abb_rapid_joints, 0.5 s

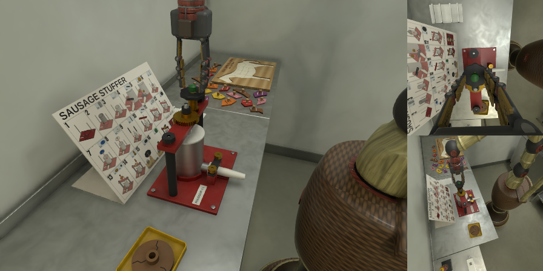R joints -12 4 24 91 0 62 -94, 561 111 296, -1 0 -100, -96 -28 1, 50. Torso joints 261. Camera 185 618 560, 45 -68 -58, -83 -56 2
MoveAbsJ [-11.7,3.7,23.9,90.5,-0.1,62.3,-94.4], vmax, fine, tool0;
g_MoveTo 50.0;
Set_torso [260.9];

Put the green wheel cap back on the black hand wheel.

MoveAbsJ [-11.3,-4.1,21.3,94.1,-0.1,69.0,-94.8], vmax, fine, tool0;
